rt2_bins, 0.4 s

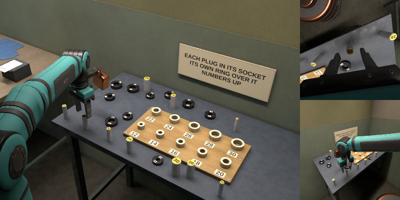R 530 208 72, 0 0 -100, 24 97 0, 55. Camera -194 -516 830, 71 41 -58, 50 -86 0

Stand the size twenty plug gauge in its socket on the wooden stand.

0 128 128 102 127 128 128 145
